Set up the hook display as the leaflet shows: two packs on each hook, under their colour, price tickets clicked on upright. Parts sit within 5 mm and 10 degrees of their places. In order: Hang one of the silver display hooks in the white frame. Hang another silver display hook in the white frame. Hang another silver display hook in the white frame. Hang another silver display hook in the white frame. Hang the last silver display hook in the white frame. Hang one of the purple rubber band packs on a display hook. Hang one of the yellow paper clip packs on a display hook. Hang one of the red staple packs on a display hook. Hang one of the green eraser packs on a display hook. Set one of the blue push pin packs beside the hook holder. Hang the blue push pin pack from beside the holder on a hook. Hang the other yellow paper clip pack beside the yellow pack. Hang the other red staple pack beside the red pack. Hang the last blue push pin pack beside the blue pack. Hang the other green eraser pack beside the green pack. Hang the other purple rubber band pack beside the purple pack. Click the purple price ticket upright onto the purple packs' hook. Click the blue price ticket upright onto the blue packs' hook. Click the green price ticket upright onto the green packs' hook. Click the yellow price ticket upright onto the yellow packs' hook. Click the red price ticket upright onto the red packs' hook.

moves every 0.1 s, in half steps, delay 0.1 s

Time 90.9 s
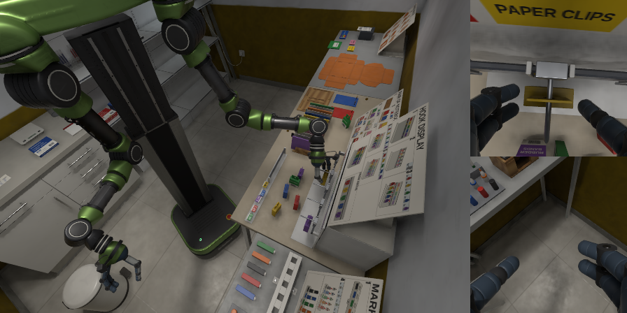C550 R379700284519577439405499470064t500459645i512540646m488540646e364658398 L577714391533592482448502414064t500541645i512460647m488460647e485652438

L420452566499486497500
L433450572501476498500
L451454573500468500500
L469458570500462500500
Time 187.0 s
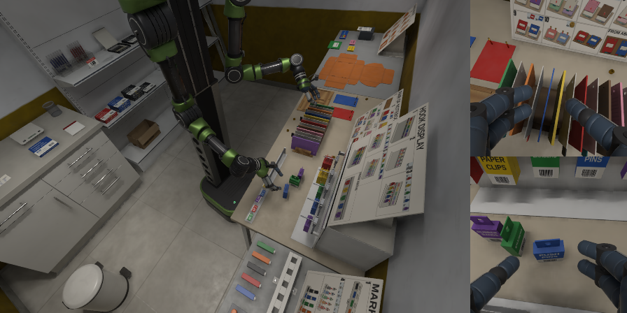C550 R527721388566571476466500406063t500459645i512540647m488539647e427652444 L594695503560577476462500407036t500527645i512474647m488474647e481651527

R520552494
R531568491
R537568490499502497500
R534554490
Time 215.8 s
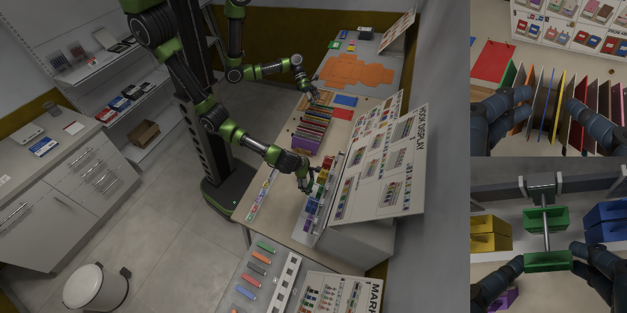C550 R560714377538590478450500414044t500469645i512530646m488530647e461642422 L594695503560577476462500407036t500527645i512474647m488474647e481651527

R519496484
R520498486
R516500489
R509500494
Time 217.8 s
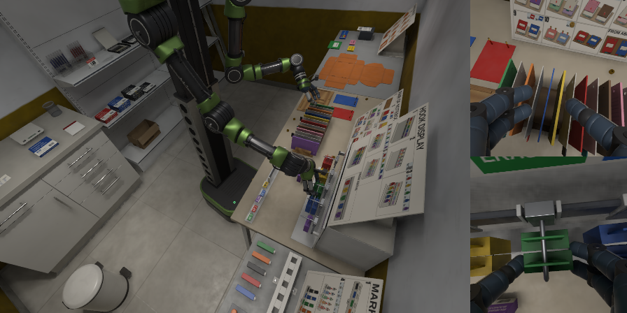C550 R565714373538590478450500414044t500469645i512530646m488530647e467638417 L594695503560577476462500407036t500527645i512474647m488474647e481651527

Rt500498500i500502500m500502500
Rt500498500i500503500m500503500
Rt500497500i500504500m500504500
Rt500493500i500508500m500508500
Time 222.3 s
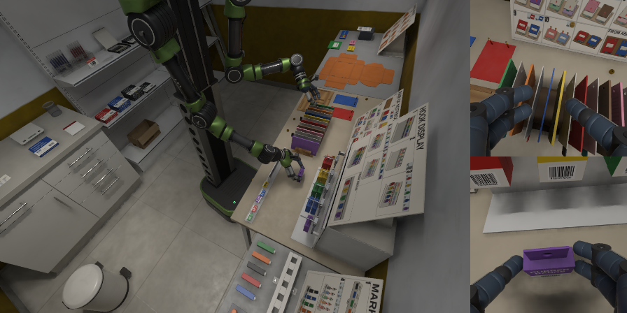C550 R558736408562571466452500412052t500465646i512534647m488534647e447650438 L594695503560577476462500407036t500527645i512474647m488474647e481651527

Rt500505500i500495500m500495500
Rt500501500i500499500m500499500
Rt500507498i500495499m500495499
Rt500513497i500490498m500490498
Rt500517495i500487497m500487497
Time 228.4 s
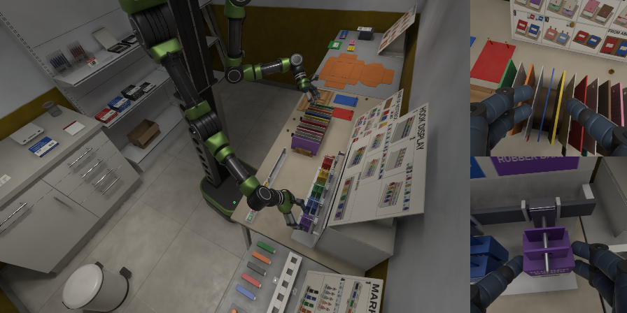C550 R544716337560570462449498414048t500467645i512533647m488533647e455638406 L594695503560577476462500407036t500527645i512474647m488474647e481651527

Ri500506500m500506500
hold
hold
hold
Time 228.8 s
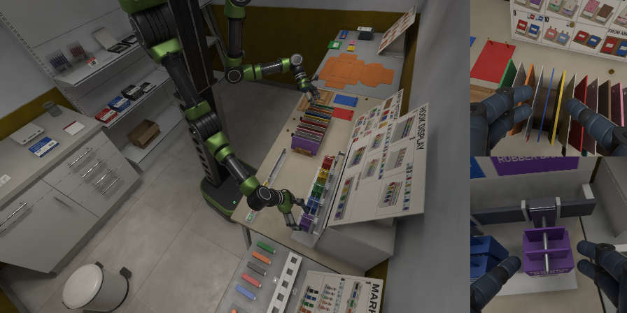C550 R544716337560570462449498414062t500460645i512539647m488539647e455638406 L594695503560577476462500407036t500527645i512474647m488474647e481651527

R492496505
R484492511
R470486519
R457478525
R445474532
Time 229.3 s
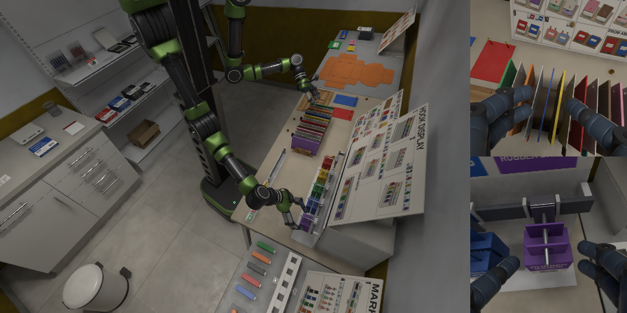C550 R542715338560571462448498414063t500460645i512540647m488540647e452640409 L594695503560577476462500407036t500527645i512474647m488474647e481651527

R439470535
R440472536
R446476531
R460482523
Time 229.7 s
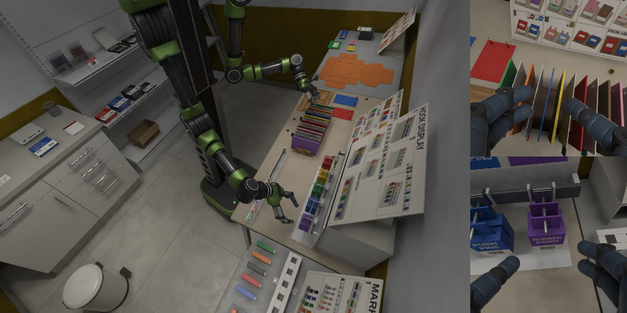C550 R532710344560571462449498414063t500460645i512540647m488540647e443646419 L594695503560577476462500407036t500527645i512474647m488474647e481651527

hold
hold
hold
hold
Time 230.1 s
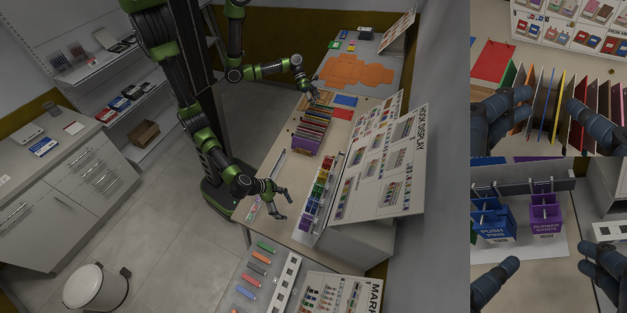C550 R528708347560570462449498414063t500460645i512540647m488540647e440648424 L594695503560577476462500407036t500527645i512474647m488474647e481651527

R493502508503510502500t500508501i500492500m500492500
R489506514510518503500t500512501i500488500m500488500
R484512523513526506500t500512500i500488500m500488500
R483514525515530507500t500502500i500499500m500499500
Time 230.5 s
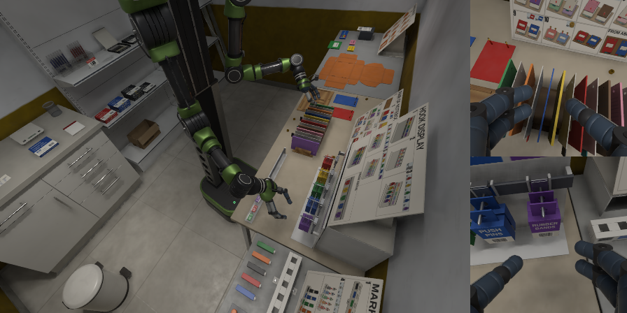C550 R527709347558572461445499417052t500465646i512534647m488534647e439649425 L594695503560577476462500407036t500527645i512474647m488474647e481651527

R482516526516532508500t500506498i500495499m500495499
R483516525516534508500t500504500i500496500m500496500
R480516525518534509500t500505499i500495499m500495499
R481516524516534508500t500510497i500492498m500492498
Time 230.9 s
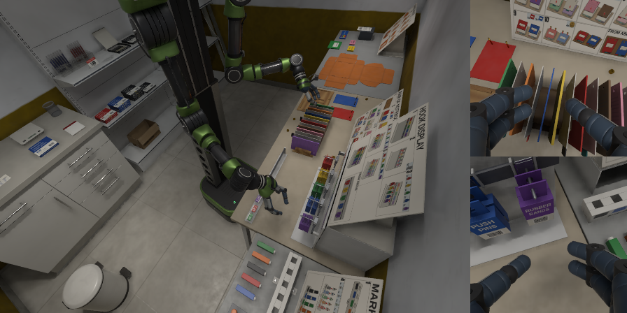C550 R524712351547578459431504428037t500473645i512528646m488528647e436650430 L594695503560577476462500407036t500527645i512474647m488474647e481651527

R480516525516534508500t500502500i500498500m500498500
R480516525516534508500t500506499i500495499m500495499
R480516525518534509500t500496502i500502501m500502501
R481516524518534509500
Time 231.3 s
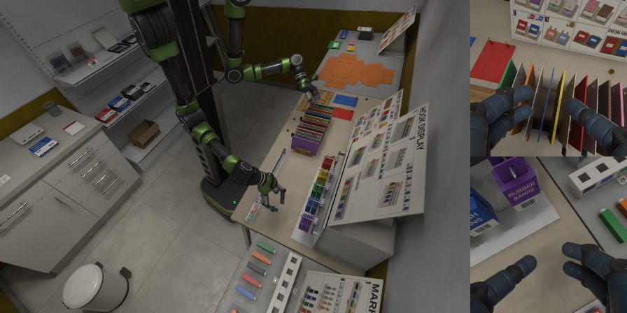C550 R521715355535584459418507444027t500478644i512523646m488523646e434651435 L594695503560577476462500407036t500527645i512474647m488474647e481651527

R481516524516534508500i500502501m500502501
R481516524516532508500
R480516525516532508500
R481516524516534508500
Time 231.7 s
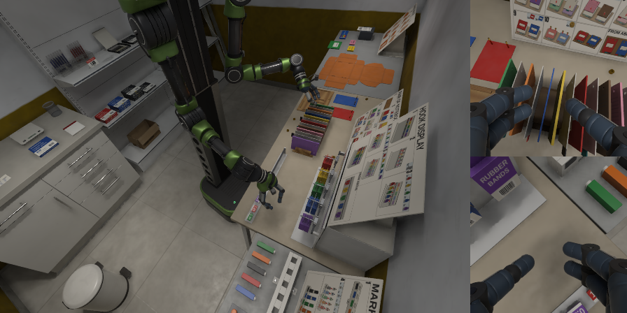C550 R517718359523590462408507462031t500476645i512524646m488524647e433652438 L594695503560577476462500407036t500527645i512474647m488474647e481651527

R481516524518534509500
R481516524518534509500
R481516524518534509500
R479518523515534509500
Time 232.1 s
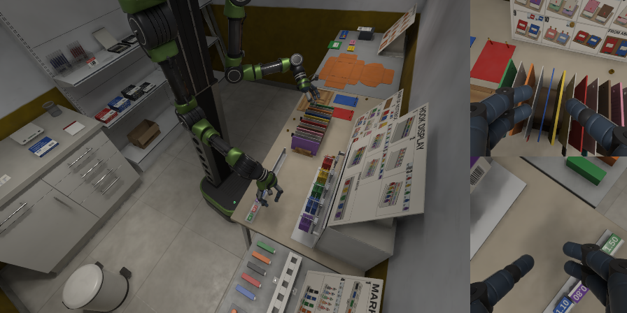C550 R514721363511594469402506482031t500475645i512524647m488524647e432652439 L594695503560577476462500407036t500527645i512474647m488474647e481651527

R481518524515534509500
R481518524516534508500
R479518523518534509500
R479518523518532509500
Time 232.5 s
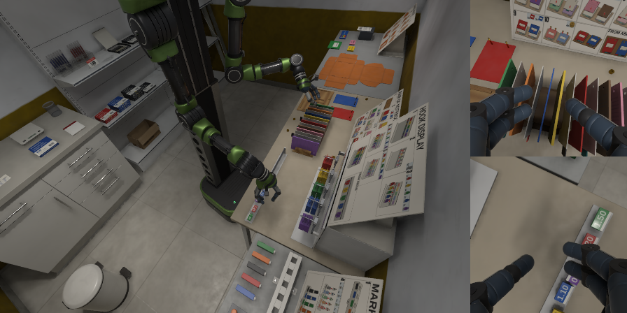C550 R511724367501597477400501502031t500475645i512524647m488524647e432652440 L594695503560577476462500407036t500527645i512474647m488474647e481651527

R479516523518532509500
R479516523516534508500
R480516521516534508500
R480518521516534508500
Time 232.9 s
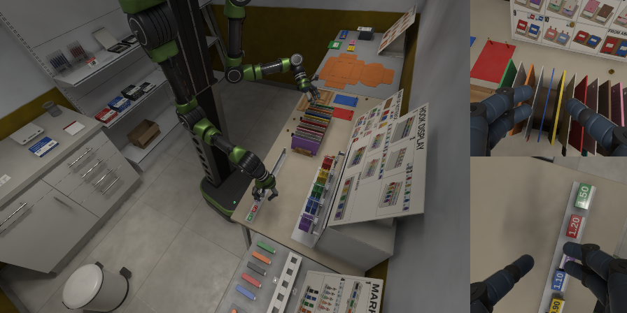C550 R507727371493599488402495521031t500475645i512524647m488524647e433652439 L594695503560577476462500407036t500527645i512474647m488474647e481651527

R480518521518534509500
R479518523517534510500
R480516521515532509500
R483514520514530508500
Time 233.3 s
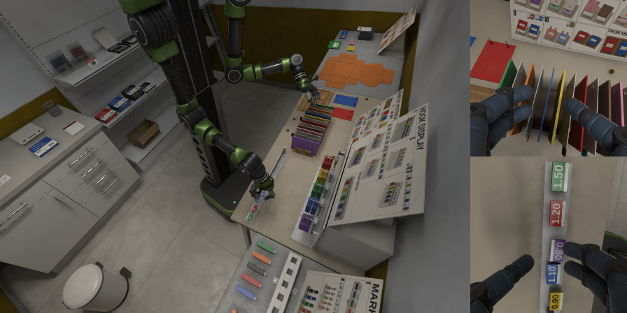C550 R504731375486599500409487539031t500475645i512524647m488524647e434652439 L594695503560577476462500407036t500527645i512474647m488474647e481651527

R485512517513524506500
R487508513510518503500
R490506508506510501500
hold
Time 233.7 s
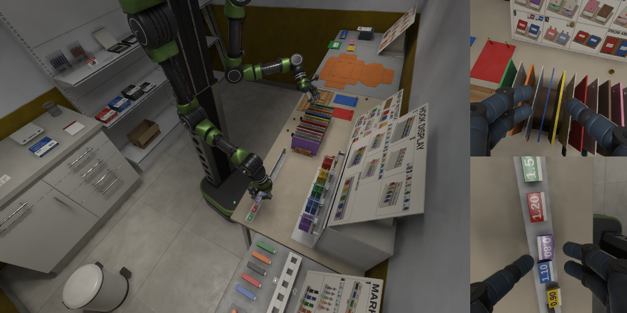C550 R501733378483598510416481551031t500475645i512524647m488524647e434652438 L594695503560577476462500407036t500527645i512474647m488474647e481651527

hold
hold
R497504501496500495500t500504500i500496500m500496500
R496508502491500488500t500505500i500495500m500495500
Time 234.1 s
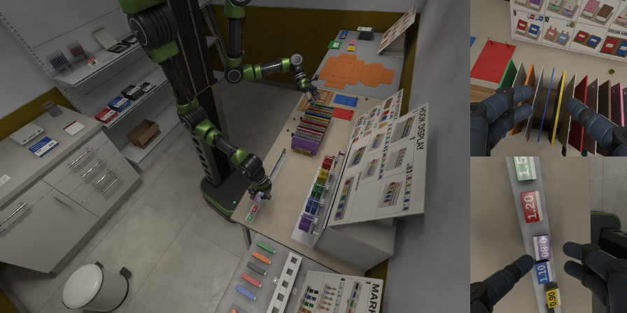C550 R501734379483598512418480553031t500475645i512524647m488524647e434652438 L594695503560577476462500407036t500527645i512474647m488474647e481651527

R493514503487500483500i500495500m500495500
R493514503485500479500t500504499i500497499m500497499
R495518501486500480500t500501500i500499500m500499500
R496520502487500483500
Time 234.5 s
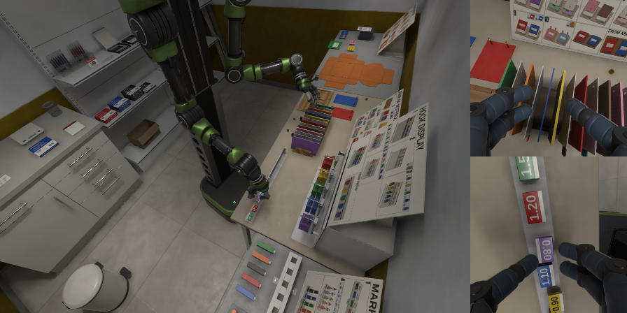C550 R500736379493600504416492554021t500481645i512519646m488519646e430652441 L594695503560577476462500407036t500527645i512474647m488474647e481651527

R496520502
R499518502
R499512502499500497500
hold
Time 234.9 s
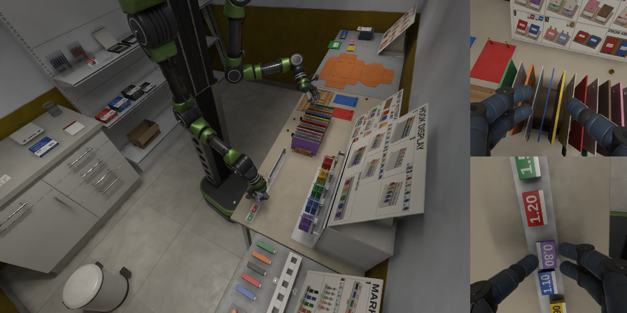C550 R500739379499600500416499554021t500480645i512519646m488519647e428652444 L594695503560577476462500407036t500527645i512474647m488474647e481651527

hold
hold
hold
hold
Rt500504500i500496500m500496500
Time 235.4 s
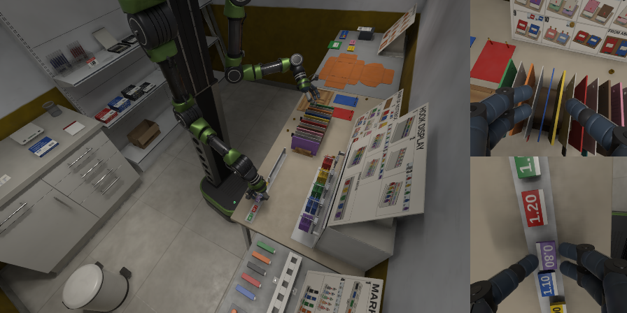C550 R500740379499600500416499554021t500480645i512519646m488519647e428652444 L594695503560577476462500407036t500527645i512474647m488474647e481651527

Rt500505500i500495500m500495500
Rt500505500m500495500
Rt500505500i500495500m500495500
Rt500505500i500495500m500495500
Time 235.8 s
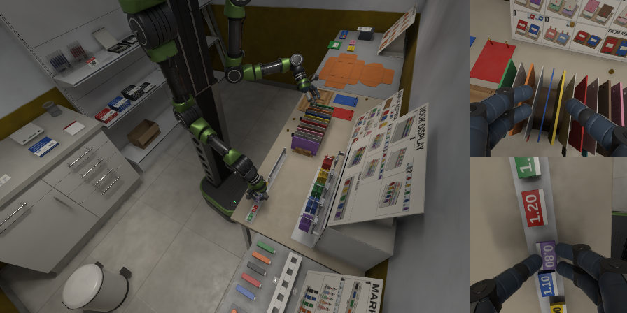C550 R500740379499600500416499554012t500485645i512515647m488515647e428652444 L594695503560577476462500407036t500527645i512474647m488474647e481651527

Rt500505500i500495500m500495500
Rt500505500i500495500m500495500
Rt500501500i500499500m500499500
Rt500511495i500491496m500491496
Rt500521488i500483492m500483492
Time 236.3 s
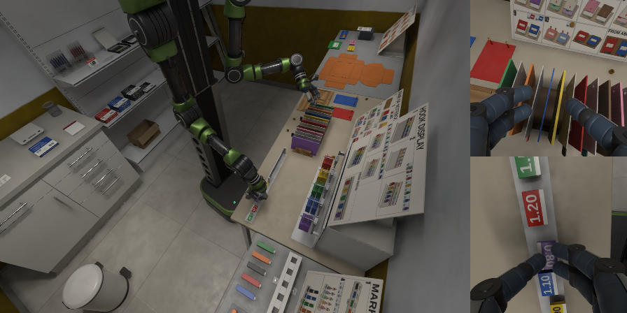C550 R500740379499600500416499554005t500489646i512511647m488511647e428652444 L594695503560577476462500407036t500527645i512474647m488474647e481651527

Rt500528482i500477488m500477488
hold
hold
hold
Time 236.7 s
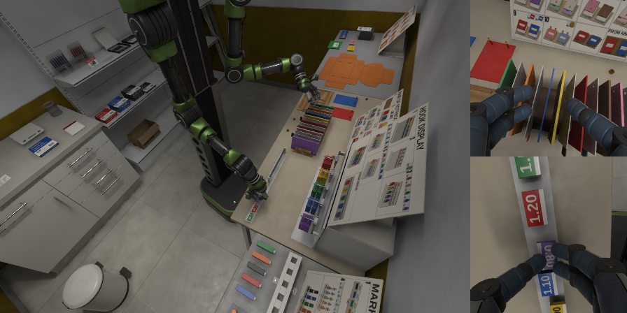C550 R500740379499600500416499554005t500489645i512511647m488511647e428652444 L594695503560577476462500407036t500527645i512474647m488474647e481651527

R497490501
R498480499497498501500
R502474497493492503500
R505474496487484506500
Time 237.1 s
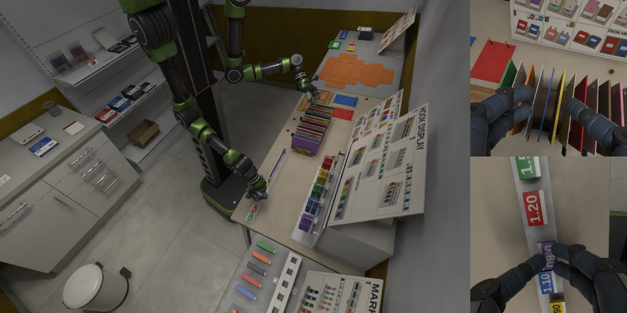C550 R500738379499600500416499554005t500489645i512511647m488511647e427652444 L594695503560577476462500407036t500527645i512474647m488474647e481651527

R509480494481474507500
R508482491477466512500
R509484489474462512500
R511484490473460514500
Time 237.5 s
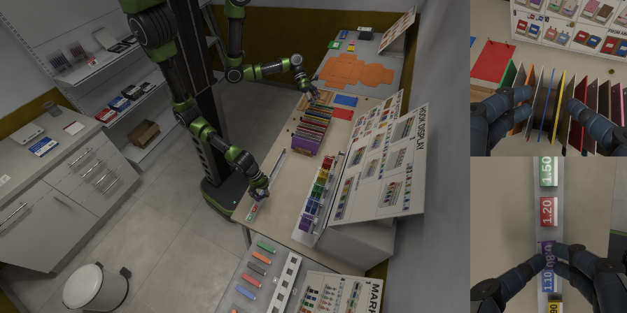C550 R502735377495599488408500540005t500489645i512511647m488511647e427652445 L594695503560577476462500407036t500527645i512474647m488474647e481651527

R511484490473460514500
R511484490473460514500
R509484489471462513500
R509486489471462513500
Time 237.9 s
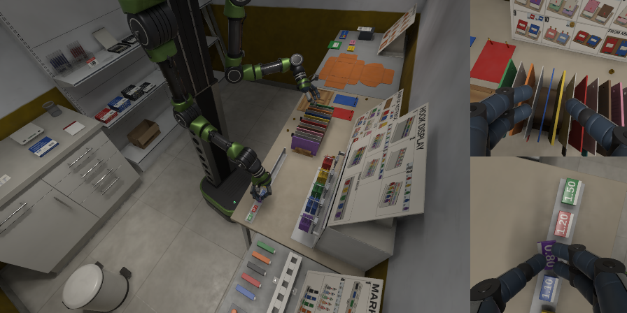C550 R503732375491595471402496518005t500489645i512511647m488511647e427652445 L594695503560577476462500407036t500527645i512474647m488474647e481651527

R509486489471462513500
R509486489471462513500
R509486489471462513500
R509486489469462512500
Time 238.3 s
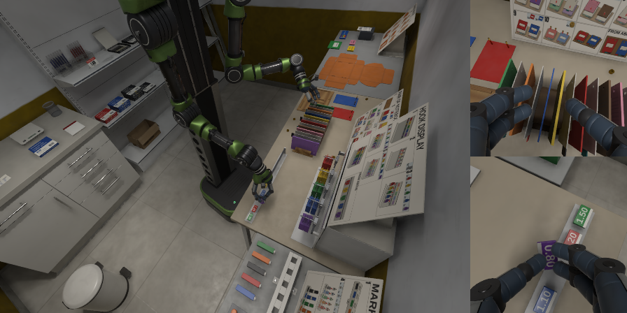C550 R505730372492588453401490497005t500489645i512511647m488511647e426652446 L594695503560577476462500407036t500527645i512474647m488474647e481651527

R507486488469462512500
R507486488469462512500
R509486489468462514500
R509486489468464514500
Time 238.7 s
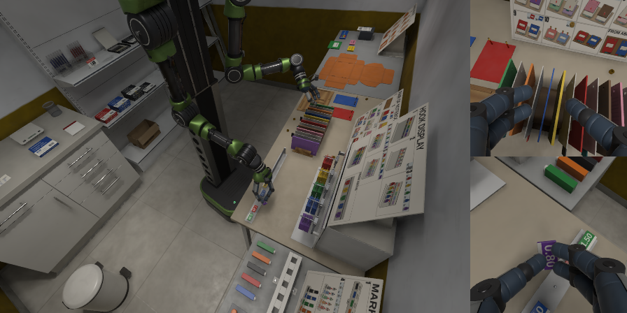C550 R507727370498578437405480478005t500489645i512511647m488511647e424652447 L594695503560577476462500407036t500527645i512474647m488474647e481651527

R509486489468464514500
R507486488468464514500
R506486487468464514500
R506486487468464514500
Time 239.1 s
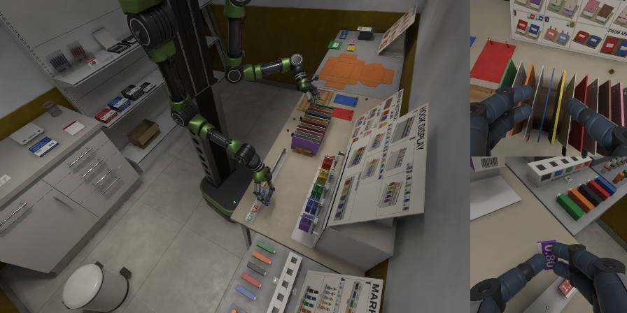C550 R509725367507565424413467463005t500489645i512511647m488511647e423652448 L594695503560577476462500407036t500527645i512474647m488474647e481651527

R506486487468464514500
R507486488467464513500
R507486488467464513500
R507486488467464513500
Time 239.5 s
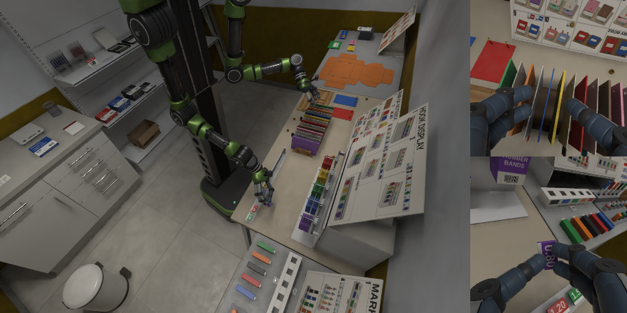C550 R511722365520551416426452453005t500489645i512511647m488511647e422652449 L594695503560577476462500407036t500527645i512474647m488474647e481651527

R506486487466466514500
R507486485466466514500
R507486485466466514500
R507486485466466514500
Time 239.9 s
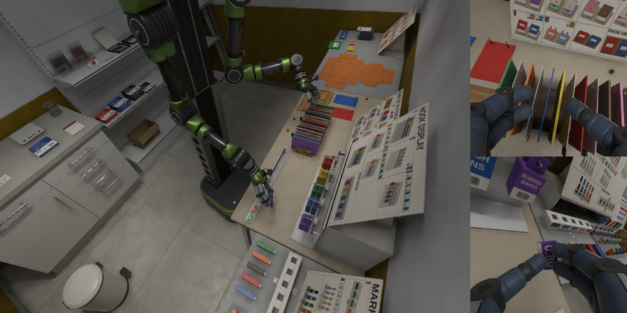C550 R513720362533536413440437451005t500489645i512512647m488511647e421652450 L594695503560577476462500407036t500527645i512474647m488474647e481651527

R507486485466466514500
R507486485466466514500
R507486485465468516500
R507486485465468516500
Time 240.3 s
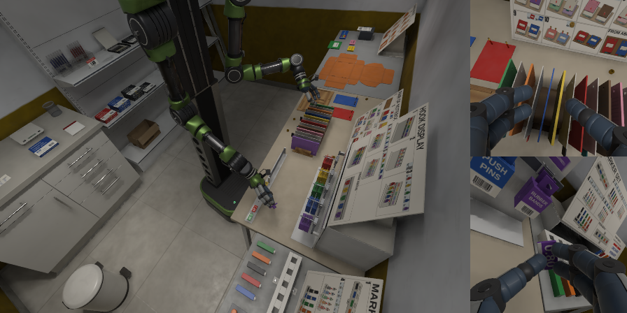C550 R514717359548523415456423454005t500489645i512512647m488511647e422652450 L594695503560577476462500407036t500527645i512474647m488474647e481651527

R507486485465468516500
R508484484465468516500
R508486484465468516500
R508484484465468516500
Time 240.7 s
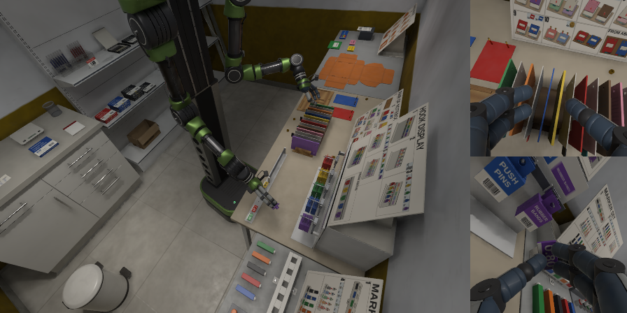C550 R516715357562511422471411465005t500489645i512512647m488511647e423652449 L594695503560577476462500407036t500527645i512474647m488474647e481651527

R507484485465468516500
R507484485464468518500
R508484484464468518500
R510484483464470518500
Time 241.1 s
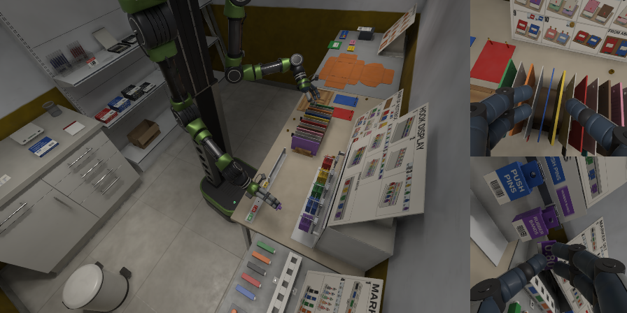C550 R518712354575503434486403480005t500489645i512512647m488511647e425652446 L594695503560577476462500407036t500527645i512474647m488474647e481651527

R519486476467472515500
R531488472471476513500
R542490469479482508500
R545494471487490506500
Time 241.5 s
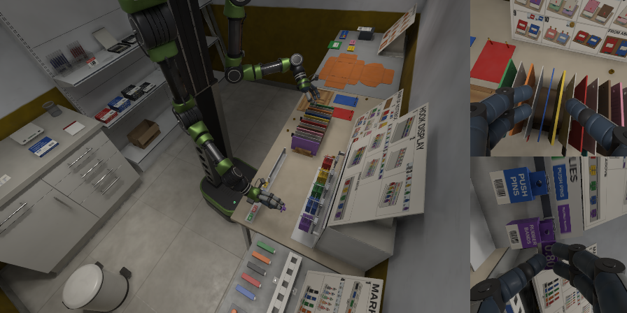C550 R522710350584499446496400497005t500489645i512512647m488511647e429652442 L594695503560577476462500407036t500527645i512474647m488474647e481651527

R533496480
hold
hold
hold
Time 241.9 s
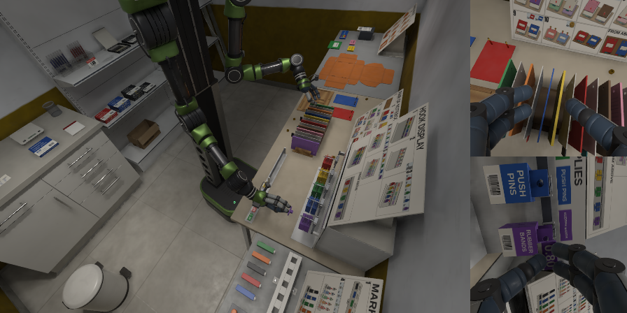C550 R527710347586498449499400501005t500489645i512512647m488511647e433652436 L594695503560577476462500407036t500527645i512474647m488474647e481651527

hold
hold
R513502494498498496500
R527504486495498492500
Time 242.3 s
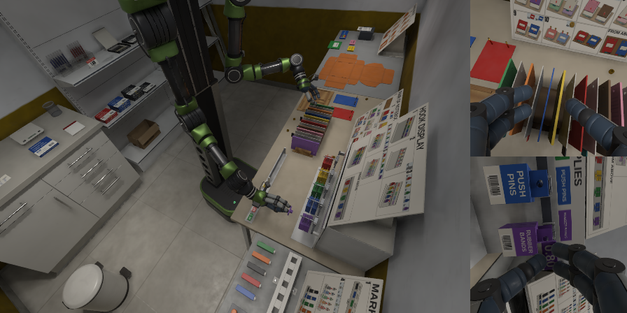C550 R527710347586498449499400501005t500489645i512512647m488511647e433652436 L594695503560577476462500407036t500527645i512474647m488474647e481651527

R534504483495498492500
R529504483496500495500
R522502487498500496500
R518500490
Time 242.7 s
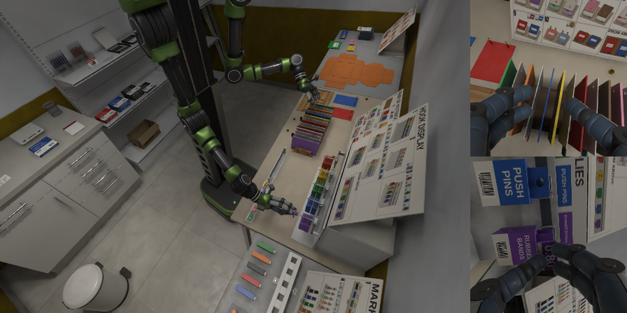C550 R533710344586493450495400504005t500489645i512512647m488511647e438650430 L594695503560577476462500407036t500527645i512474647m488474647e481651527

R514498492
R514496492
R511498493
R509500496
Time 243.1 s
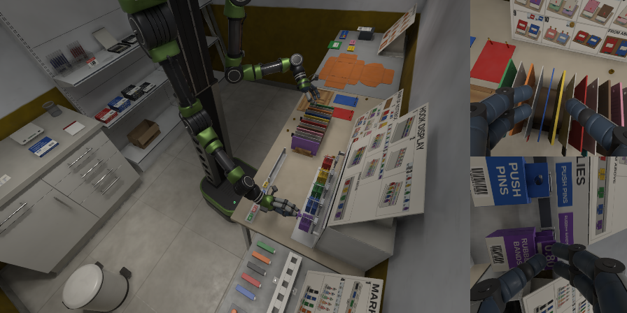C550 R535710342586492450494400504005t500489645i512512647m488511647e441649427 L594695503560577476462500407036t500527645i512474647m488474647e481651527

R507498497
hold
hold
hold
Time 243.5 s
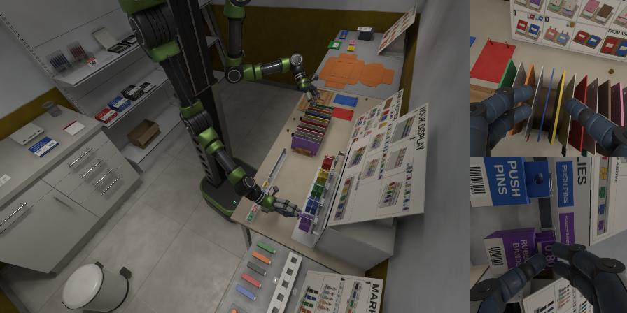C550 R536710342586492450494400504005t500489645i512512647m488511647e442649426 L594695503560577476462500407036t500527645i512474647m488474647e481651527

hold
R507498497
R513498494
R517498492
R522498487
R524496487
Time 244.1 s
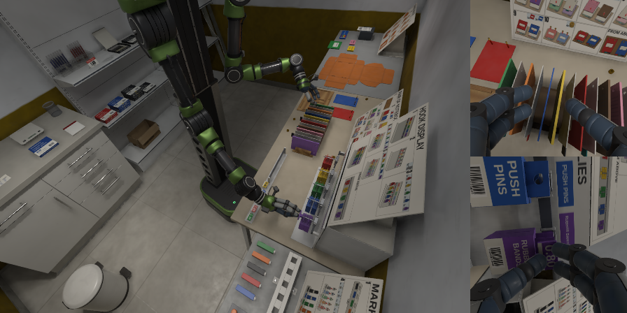C550 R537710342586492450494400504005t500490645i512512647m488512648e442648425 L593695503560576476462500407036t500527645i512474647m488474647e481651527

R525496485
hold
R522498487
R514498492
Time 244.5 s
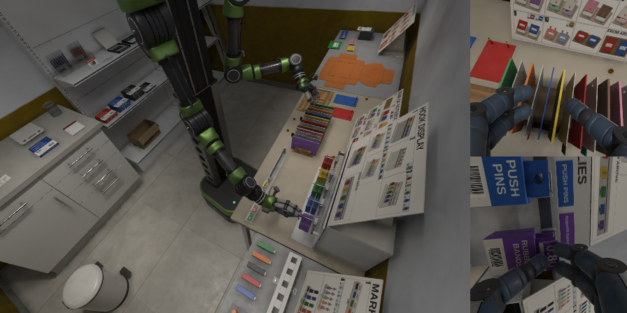C550 R537710341586492450493400504005t500491644i512514648m488514648e443648424 L593694503560576476462500407036t500527645i512474647m488474647e481651527

R508498495
R500498500
R496500502
R495500504
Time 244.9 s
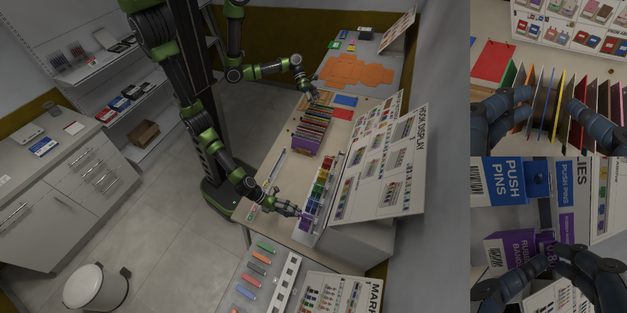C550 R537710341586492450493400504005t500491644i512514648m488514648e443648425 L593695503560576476462500407036t500527645i512474647m488474647e481651527

R494500506
R494500506
hold
hold
